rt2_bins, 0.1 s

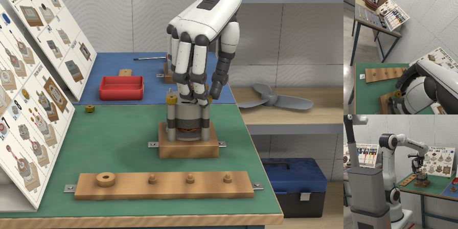R 578 25 128, 2 1 -100, 75 66 2, 25, tips 22 44 176, 34 90 178, 9 90 178, -14 57 93, -31 56 84. Camera 729 882 450, -9 -92 -39, -100 10 0

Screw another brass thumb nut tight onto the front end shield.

0 128 127 128 130 126 130 208 128 128 128 128 128 128 128 128 128 128 128 128 128 128 128
